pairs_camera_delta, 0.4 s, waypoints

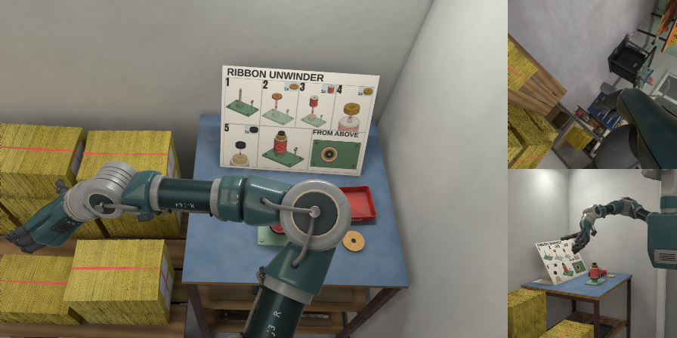R -398 82 765, -70 -25 67, -45 88 -14, 96, tips 15 -12 123, 21 106 124, 4 106 125, -12 107 122, -28 104 102. Base. Camera 1821, 4 -56 -83

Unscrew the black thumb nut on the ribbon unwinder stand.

position x=+58 y=-86 z=-34 rotation rx=-44.2 ry=-15.2 rz=+47.5 thumb thumb_x=+0 thumb_y=+0 thumb_z=+0 index index_x=+0 index_y=+0 index_z=+0 middle middle_x=+0 middle_y=+0 middle_z=+0 ring ring_x=+0 ring_y=+0 ring_z=+0 | base forward=+0 left=+0 turn_left=+0.0
